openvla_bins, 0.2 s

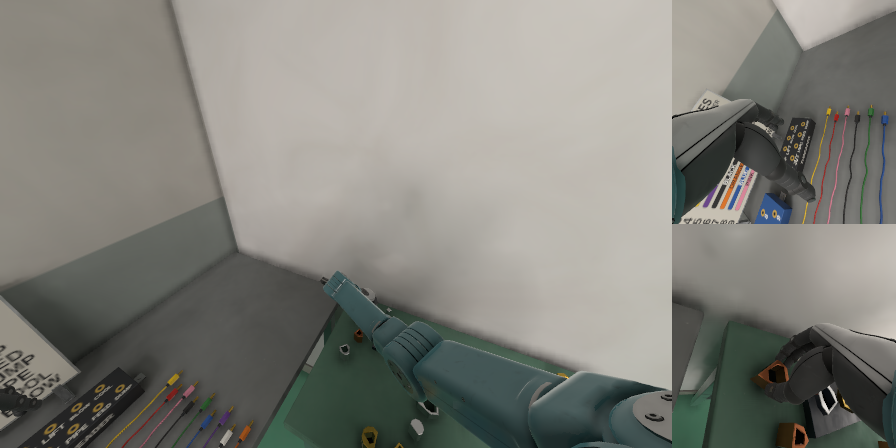R 91 309 781, 1 86 50, 86 -26 44, 35, tips 15 20 124, 24 71 125, 6 70 126. L -471 319 314, 0 87 50, 42 45 -79, 96, tips 15 12 123, 21 -106 124, 4 -106 125. Base. Head -25 30. Camera 690, 0 -87 -50

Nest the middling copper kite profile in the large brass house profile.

135 119 118 128 119 124 54 128 128 128 128 128 128 128 128 128 128 128 128 128 128 128 255 128 128 128 128 128 128 128 128 128 128 128 128 128 128
